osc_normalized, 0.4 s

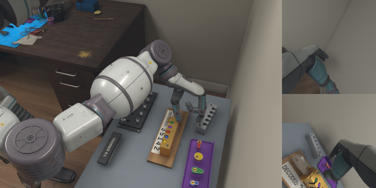R 846 43 945, 11 -43 -90, 98 18 3, 29, tips 21 24 153, 22 92 155, 9 54 93. L 613 532 1297, 78 -26 -57, -22 -96 14, 119, tips 21 14 152, 30 -130 154, 6 -130 154. Camera 884 -542 1642, -24 67 -71, 96 28 -6

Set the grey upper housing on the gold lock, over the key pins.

[0.232, 0.322, -0.062, -0.009, 0.064, -0.422, 0.51, 0.000, 0.000, 0.000, 0.000, 0.000, 0.000, 0.000, 0.000, 0.000, 0.001, -0.002, 0.000, 0.000, 0.000, 0.000, -1.00, 0.000, 0.000, 0.000, 0.000, 0.000, 0.000, 0.000, 0.000, 0.000]
